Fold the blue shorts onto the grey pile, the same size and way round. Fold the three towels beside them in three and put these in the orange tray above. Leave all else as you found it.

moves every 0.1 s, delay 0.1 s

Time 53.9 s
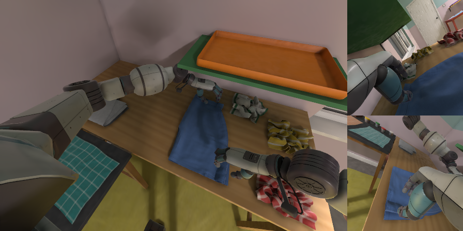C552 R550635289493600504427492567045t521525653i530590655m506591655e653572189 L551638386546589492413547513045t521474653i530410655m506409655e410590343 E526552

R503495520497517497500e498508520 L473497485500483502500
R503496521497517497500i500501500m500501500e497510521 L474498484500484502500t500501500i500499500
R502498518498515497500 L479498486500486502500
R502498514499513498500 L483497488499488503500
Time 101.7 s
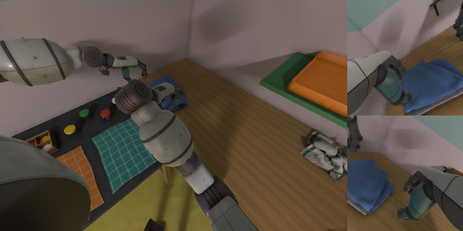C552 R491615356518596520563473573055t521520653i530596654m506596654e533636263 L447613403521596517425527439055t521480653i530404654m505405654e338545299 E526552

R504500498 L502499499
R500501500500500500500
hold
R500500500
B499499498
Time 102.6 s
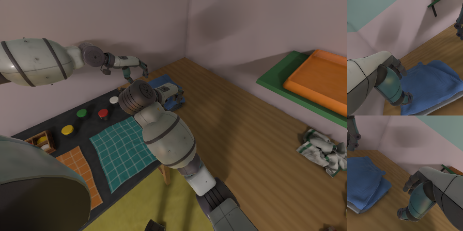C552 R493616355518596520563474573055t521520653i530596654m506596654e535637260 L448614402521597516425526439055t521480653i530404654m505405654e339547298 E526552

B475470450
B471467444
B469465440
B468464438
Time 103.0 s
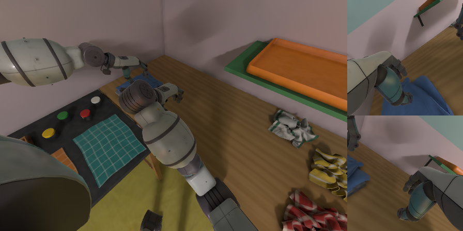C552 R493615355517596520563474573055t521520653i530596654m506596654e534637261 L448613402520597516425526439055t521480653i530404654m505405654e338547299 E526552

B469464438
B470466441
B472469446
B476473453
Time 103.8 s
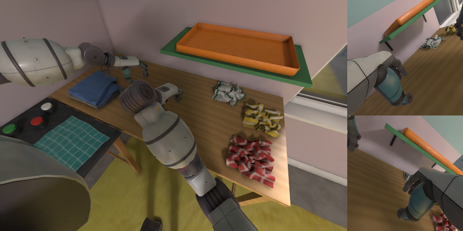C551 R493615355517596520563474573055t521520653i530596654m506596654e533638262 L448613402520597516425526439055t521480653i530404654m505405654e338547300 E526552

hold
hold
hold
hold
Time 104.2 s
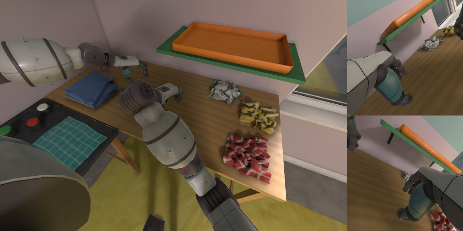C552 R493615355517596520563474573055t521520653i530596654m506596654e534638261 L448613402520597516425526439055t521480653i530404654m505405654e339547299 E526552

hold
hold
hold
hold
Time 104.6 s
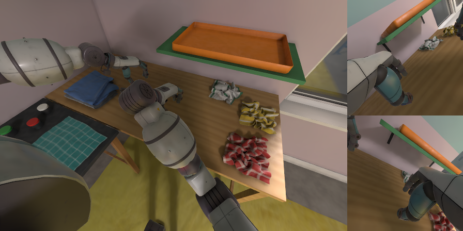C552 R493615355517596520563474573055t521520653i530596654m506596654e534638261 L448613402520597516425526439055t521480653i530404654m505405654e338547299 E526552

R500495501e488500493 L500495500e500498499
R501486501501500500500e473497484 L501485501501500500500e500496498
R500475500e463489477 L500474501e499493496
R500469500501500499500e461481476 L500468500501500499500e500493495
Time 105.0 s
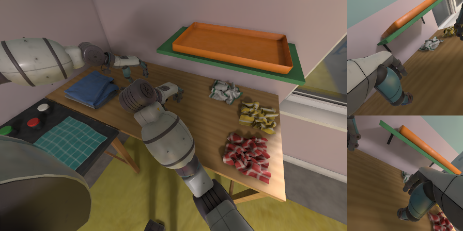C552 R493615356517596520563474573055t521520653i530596654m506596654e529639259 L448612403520596517425526439055t521480653i530404654m505405654e338548299 E526552

R499466501501500499500e463475478 L499466500e500493494
R500470500501500499500e469474480 L500470500e501496494
R500474500e475475481 L500474500500500500500e502498495
R500479500e480475482 L501478500e503500495
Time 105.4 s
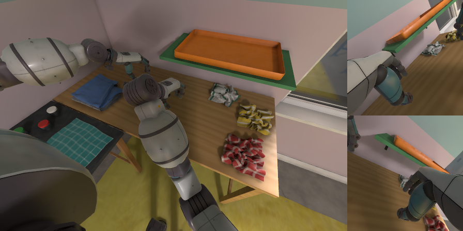C552 R496613361518596521563473573055t521520653i530596654m506596654e517640256 L451610408521596518425528440055t521480653i530404654m505405654e341555302 E526552

R500479500e479474482 L500479500e504501495
R500479500e475474480 L499480500e506503494
R499485499e472475477 L499486499e507506494
R499496498499500501500e476479476 L499497498499500501500e509510495
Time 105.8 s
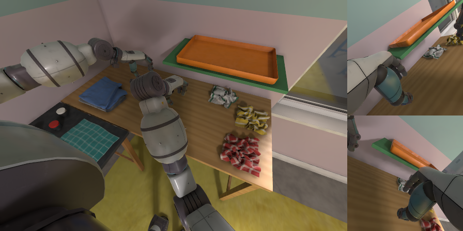C552 R500615369518596522562472573055t521520653i530596654m506596654e512642257 L455612416522596518425528440055t521480653i530404654m505405654e346568308 E526552

R499505498e485489483 L500507498498500502500e507510497
R500506499499500500500 Le504507499
R501505500
hold
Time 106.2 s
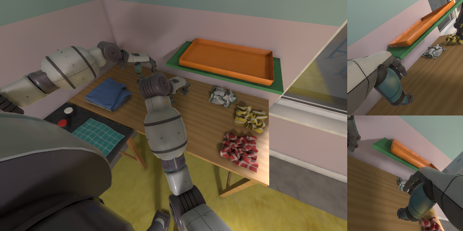C551 R503622375517597520563474573055t521520653i530596654m506596654e508643257 L458620422520597516425526439055t521480653i530404654m505405654e353578314 E526552

hold
L500499499
E488501
E462503
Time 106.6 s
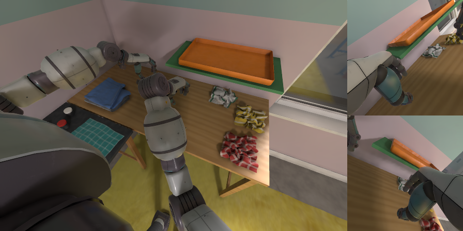C552 R503621375517596520563473573055t521520653i530596654m506596654e508643256 L458619422520597516425526439055t521480653i530404654m505405654e352578313 E526552

E429506
E402509
E393510
E406509
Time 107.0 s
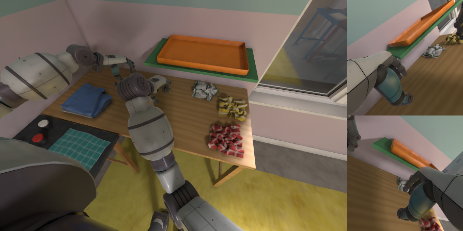C552 R480621374514596523550473582055t521520653i530596654m506596654e504643258 L428619413517597519435526428055t521480653i530404654m505405654e341577289 E517552

E437506
hold
hold
hold
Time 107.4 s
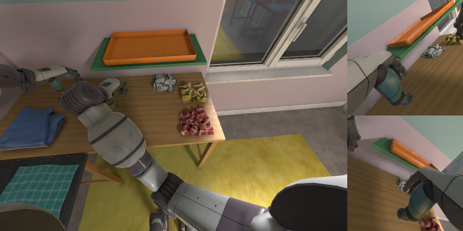C554 R428620358505596526517473595055t521520653i530596654m506596654e493642260 L365618376509597524466526410055t521480653i530404654m505405654e330577229 E495554

hold
hold
hold
R506500500499500500500e509503509 L507500499
R514500500499499500500e521506519 L515500497499500500500
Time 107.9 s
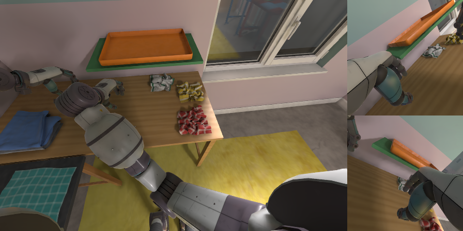C554 R426620357504596526515473595055t521520653i530596654m506596654e493642260 L363618374509597524467526409055t521480653i530404654m505405654e330577226 E494554

R523501501498498500500e535508529 L526501495
R530501501498497500500e544507534 L534501494498500500500
R536501501497496501500e552507536 L541503492498500501500
R541503500497496500500e557506534 L545505491497500501500
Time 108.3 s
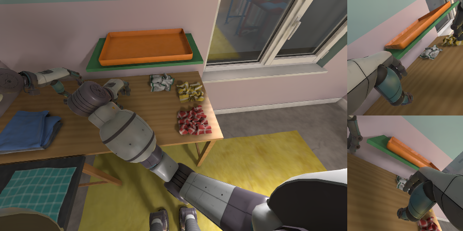C554 R434620357504597525513475596055t521520653i530596654m506596654e505644269 L372618372509597523467525409055t521480653i530404654m505405654e330577227 E494554

R543504500497496500500e559503533 L546505491497499501500
R543504500496496500500e561499531 L547505491
R543506500496496500500e559499524 L546507490498500501500
R543505500496496500500e550501511 L546506490497500501500
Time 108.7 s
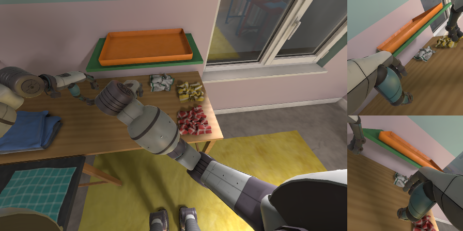C554 R450622357502598522508478597055t521520653i530596654m506596654e528646282 L390620368507598520468521408055t521480653i530404654m505405654e332583230 E494554

R543508499496496500500e542506497 L546508490
R543507498496496500500e538507491 L546507490497500500500
R543507498497496500500 L545509490497500500500
R543507498497496500500 L545508491497500501500
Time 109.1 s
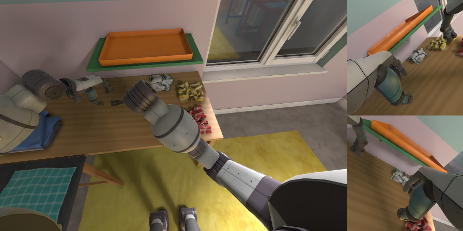C554 R469625356501599517501483599055t521520653i530596654m506596654e547648283 L410624364506599516468517407055t521480653i530404654m505405654e337592235 E494554

R543509498497496500500 L545510491497500501500
R543509498497496500500 L545509491497500501500
R543509498497496500500e541501486 L545511490497500501500
R543509498497496500500e542500485 L544510490498500501500
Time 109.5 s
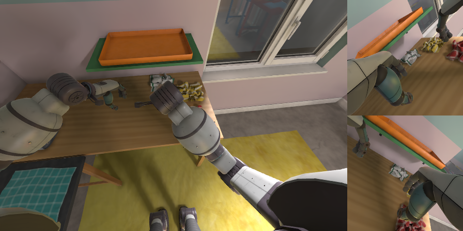C554 R486628355500599513496487599055t521520653i530596654m506596654e562650277 L428628360504599512468513406055t521480653i530404654m505405654e344602242 E494554

R543510498497496500500e542499484 L544510490498500501500
R543510497497496500500e541498481 L544511491497500501500
R543510497497496500500 L544511490497499501500
R543511496497496500500 L544511491498499501500
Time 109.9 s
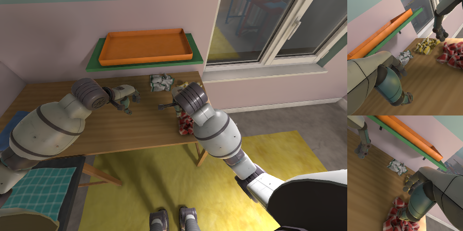C554 R501632354499600509491491599055t521520653i530596654m506596654e579649270 L443631356503599509468510406055t521480653i530404654m505405654e353612250 E494554

R543513496498496500500 L544513490498498501500
R543514495498496500500 L544514490498498500500
R543514495498496499500 L543514490498498500500
R543516495498496499500 L542516490498498501500
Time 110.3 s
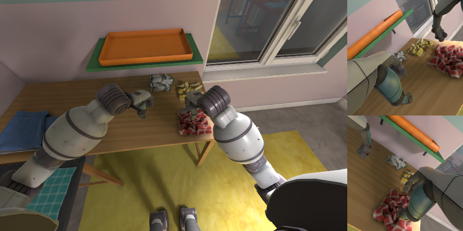C554 R519636352499600506485494599055t521520653i530596654m506596654e595647260 L461636352502600507471507405055t521480653i530404654m505405654e366623257 E494554

R543517495498496500500 L542517491498498501500
R544518495498496500500 L542517491498498501500
R544519494498496500500 L542518490498498501500
R543519494498496500500 L541518490498498501500e534517510
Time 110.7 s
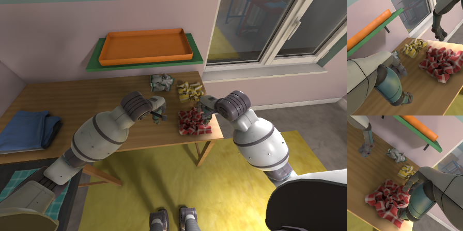C554 R538644350499600503478497598055t521520653i530596654m506596654e611642248 L480643348501600504474504404055t521480653i530404654m505405654e380632262 E494554

R540518494498497500500 L538518491498499500500e531514508
R535515495498497499500 L533515493498499500500e527512506
R527513496 L525513494
R519509497499498500500 L518509496499499501500
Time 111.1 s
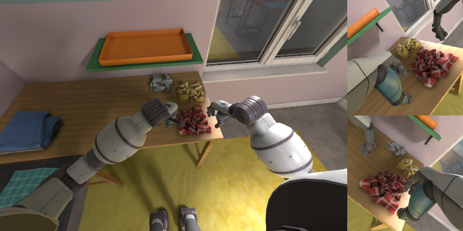C554 R552650348500600500474500597055t521520653i530596654m506596654e624634237 L493649345501600501476501403055t521480653i530404654m505405654e392638266 E494554

R510505498 L510505497
hold
R500500500
hold
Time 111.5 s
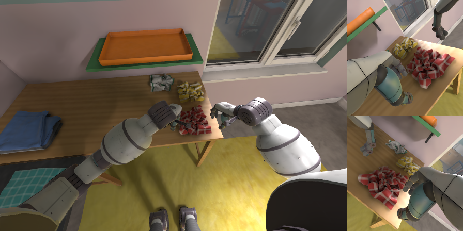C554 R557652347500600499472500596055t521520653i530596654m506596654e628631233 L498652344500600500477500403055t521480653i530404654m505405654e397640267 E494554

hold
R498503503500501500500t500501500i500499500m500499500 L504503501500499500500t500499500i500501500m500501500
R496507505500502500500t500503500 L508507502500497500500t500497500
R493511508500504500500 L512512503500496500500
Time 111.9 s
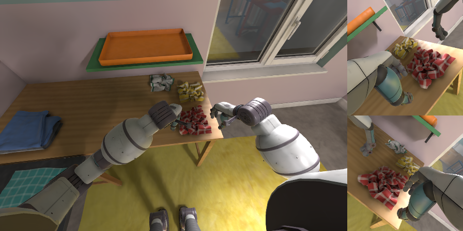C554 R557653348500600499473500596054t521521653i530595654m506595654e628632233 L498653344500600500477500403054t521479653i530405654m505405654e398640267 E494554

R492514509501505499500t501510499i500495500m500498500 L514514503500495500500t501490499i500505500m500503500
R491518510501506499500t500502500i500497500m500497500 L515518503500494500500t500498500i500503500
R491521510500507500500t500503500i500495500m500495500 L516521504500493500500t500497500i500505500m500505500
R492522509500507500500t500502500i500495500m500495500 L514524503500493500500t500498500i500505500m500505500
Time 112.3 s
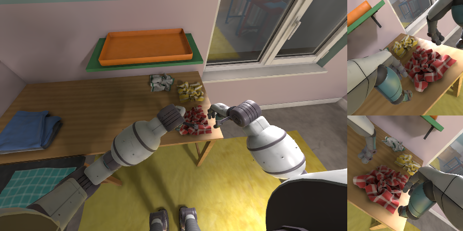C554 R554658351500600500479500598045t522527653i530592654m506593654e622636235 L503658345500600500483500401044t522473653i530408654m505408654e404643266 E494554

R494524507500507500500t500503500m500495500 L512524502500493500500t500497500m500505500e514508494
R496525504501505500500i500498500m500499500 L507526501501495500500t500495499i500503499m500501499e508506493
R498525503501503500500t501511498i500493499m500497499 L505525501501497500500t501486497i500508498m500504499e504505492
R498523501t500501500i500499500m500498500 L503524500t500500501i500501500m500501500e502504491
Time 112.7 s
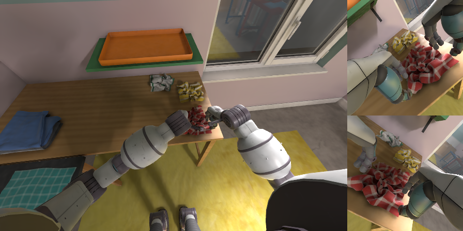C554 R552669353500600500488500599037t522529653i530587654m506588654e615641234 L508669346500600500493500400035t522469653i530414654m505413654e410646263 E494554

R499521501t500505499i500496499m500497499 L503521500t500497500i500502500m500502500e501503492
R500518501t499495501i500503501m500500501 L501517500t499507501i500496501m500499501e499502494
R500514500 L500514500e499502495
R500507500 L500507500e499501497
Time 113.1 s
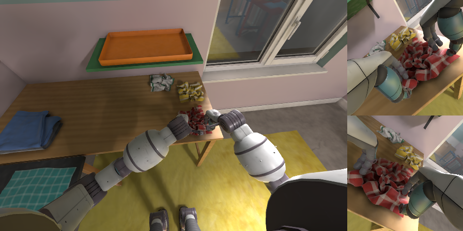C554 R551677354500600500489500599032t522532653i530585654m506586654e612643231 L509677346500600500494500400032t522467653i530415654m505414654e411648261 E494554

Ri500501500 Le500500499
L500500500
hold
hold
hold
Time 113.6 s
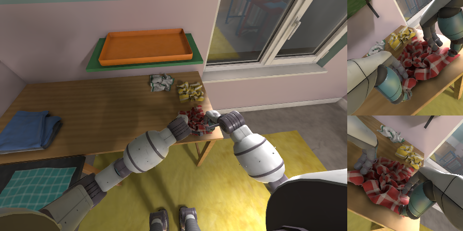C554 R551678354500600500488500599036t521530653i530586655m506586655e612643231 L509678346500600500493500400036t521470653i530414654m505414654e411648260 E494554

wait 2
R500501500 L500501500
R500506500 L500505500
R500511500 L500511500
R500515500 L500515500
R500514500 L500515500
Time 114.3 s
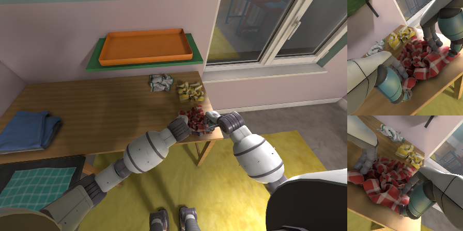C554 R551680354500600500488500599036t521530653i530586655m506586655e612643230 L509680346500600500493500400036t521470653i530414654m505414654e411648259 E494554

R500511500 L500511500
R500507500 L500507500
hold
Lt500500501i500500501
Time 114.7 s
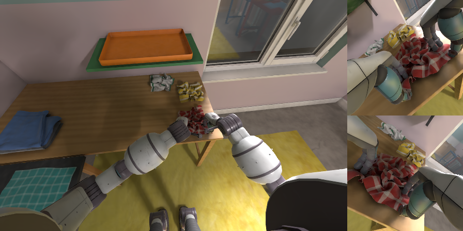C554 R551684355500600501488499599036t521529653i530586655m506586654e611644230 L509684347500600501493501400036t521470653i530414654m505415654e411649258 E494554

L500505500
R500504500 L500504500m501499501
R500503500500501500500t501500501 L500504500
L500503500
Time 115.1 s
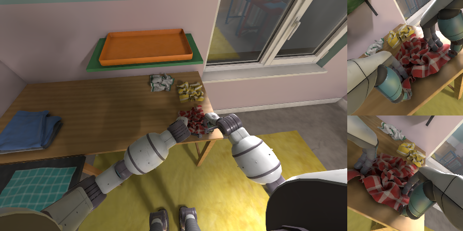C554 R551684355500600500488500599036t521530653i530586655m506586654e611644230 L509683347500600500493501400035t521469653i530414655m505414654e411649259 E494554

Lt501502500
Lm500499500
hold
R501503501500500500500
hold
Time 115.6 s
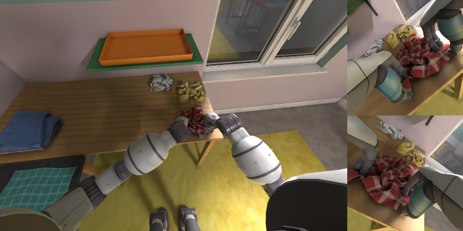C554 R551684354500600500489500599035t521530654i530586655m506586655e610644229 L509683347500600501494501400036t522470653i530414655m506414654e411649258 E494554

Rt501502500i500499500m500499500 Lt499500500i500502499
R500503500t501507498i500496499m500498499 Lt500494499i500505499m500502500
Rt501512498i500493499m500497499 Lt501487497i500509498m500504499
Rm500497499 Lt502481495i500512497m500506498
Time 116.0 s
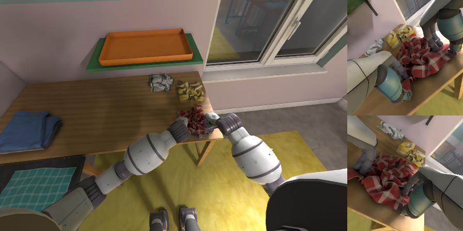C554 R551684354500600500489500599033t521531653i530585654m506585654e611644230 L509683346500600500493500400034t521470653i530416654m506414654e411649258 E494554

Rt501514497i500492498m500495499 Lt502478494i500515496m500508498
Rt502519494i500488496m500493498 L500502500t501483495i500512497
R500502500t501512496i500491498m500494499 L500502500t500492498i500506499m500505500
R500502500t500501500i500498500m500497500 L500502500t500498500i500503500
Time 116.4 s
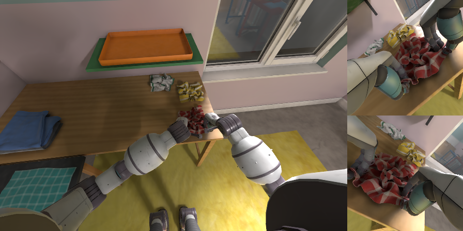C554 R551684354500600500489500599012t523546651i530576653m506581653e610644229 L509684346500600500493500400003t523449648i530429651m506422652e411649258 E494554

R500502500t499495502i500501501m500500501 L500503500t500502502i500501501m500501501
R500503499t499494502i500503501 Lt499504502i500499501
R500504499t499493503i500503502 Lt499504502m500500501
Rt499494503i500504502m500501502 L500504499t499504501i500498501
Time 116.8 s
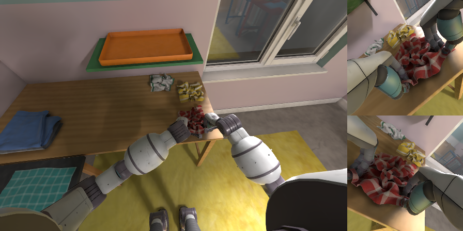C554 R551685355500600501489499599005t523549650i530572652m506577652e610644229 L509684347500600501493501400004t522452650i530430652m506425653e411649258 E494554

Rt499493502 Lt500505501i500497501m500499501
Rt499494502 Lt500505502i500497502
R501505500 Li500496501
R501504500t500494502i500503501 L500504500t499506501i500494501m500498501
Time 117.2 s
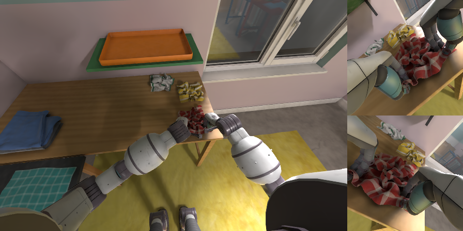C554 R551684355500600501489499599009t522546651i530574653m506577654e610644229 L509684347500600501493501400007t522454651i530430653m506424653e411649258 E494554

Rt500491502i500504501m500502501 Lt499508501i500492501m500497501
R500503500t499491502i500504501m500503501 Lt499509502i500493502
Rt499490502i500504501 L500503500t500508502i500493502m499496502
Rt499491502i500504501m500503501 Lt500508502i500493502
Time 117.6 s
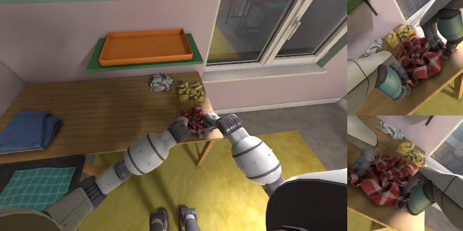C554 R551684354500600500489500599014t522543652i530577654m506578654e610644229 L509684347500600500493501400013t521458652i530425653m506423653e411649258 E494554

R501503500t500493501i500501500m500500501 Lt500502501i500498501m500499501
Rt500494501i500499500m500499500 L499503501t500495500i500502500m500501500
Rt500500501i500497500m500497500 Lt501488497i500507498m500503499
Rt500504499i500497499m500498499 Lt502479494i500513496m500507498
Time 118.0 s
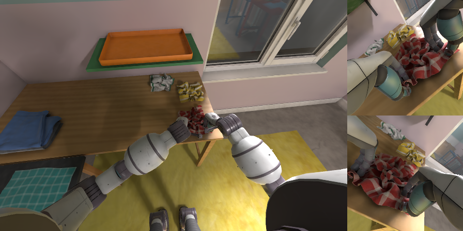C554 R551684354500600500489500599020t521538653i530579655m506578655e611644229 L509683346500600500493500400018t522461653i530423655m506422654e411649258 E494554

R500503500t501516496i500491497m500495498 Lt501484495i500510497
Rt503526491i500485494m500491496 Lt501492497
Rt503522492i500486495 L500502500t500494498i500505499
Rt502513495i500491497 L500503500t500497499i500503499m500499500
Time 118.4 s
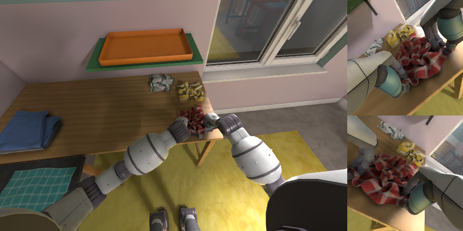C554 R551684354500600500489500599000t522551650i530570652m506573653e610644229 L509684346500600500493500400000t523450650i530430653m506429652e411649258 E494554

R500502500t501510497i499493498m500498500 Lt499500500i500501500m500498501
R500503500t501507498i499494499 Lt499502501i500500501
R500504500t500504499i499496499m500499500 L500504500t499503501i500499501m500498501
Rt500501500i500498500m500500501 Lt500503501i500498501
Rt500499501i500499500 Lt500503501m500499501
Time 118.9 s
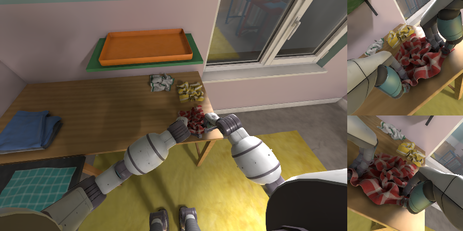C554 R551684355500600501489499599000t522551651i529570653m506571653e610644229 L509684347500600501493501400003t522452651i530431653m506427653e411649258 E494554

Rt500497501i500501501m500501501 Li500497501
Rt500501500i500498500m500500501 Lt500500501i500499500
Lt500496499i500501500m500501500
R501504500t501507498i500495498m500498499 L500504500t501489497i500506498m500504499
Rt502516494i500489496m501495498 Lt502480492i499513495m500508497
R501503500t503522491i500485494m501493497 L500503500t503477490i499515494m501508497
R500503500t503522491m500493497 Lt503477490i500516494
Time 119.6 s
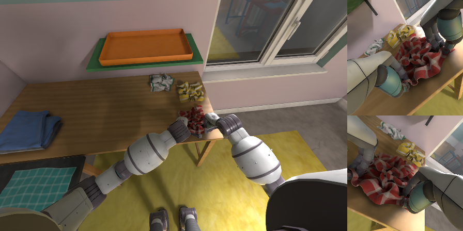C554 R551684355500600501489499599000t522550651i530570653m506570653e610644229 L509684347500600500493500400000t522450651i530430653m506430653e411649258 E494554

Ri499484493m500493497 Lt503477490
Rt503522490 Lt503476490i500517494
Lm500504499
Li498517493m500505498
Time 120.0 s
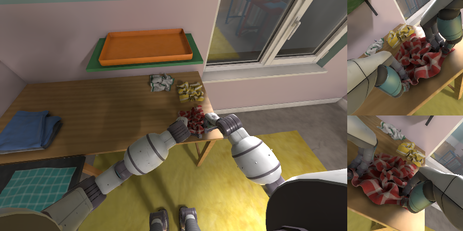C554 R551684354500600501489499599000t521551651i530570653m506569653e610644229 L509684347500600501494501400000t522449651i531431654m507433652e411649258 E494554

L501504500t503475490
Li498518493
Rt503522490 Lt503475489
Lm500505498
Ri499483493
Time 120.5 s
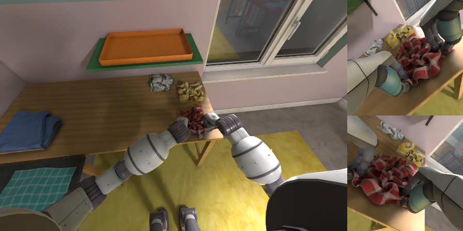C554 R551684354500600501489499599000t521551651i529570653m506569653e610644229 L510683347501600501493501400000t521449652i529431654m506434652e411649258 E494554

hold
R501499500m501493497 L498500500t504474489
R501494500 L498496500m500505498
R500487500 L497488501i501519492
R499481500m500493497 L497481501
R498476500 L496477500499499500500i500520492m501506498
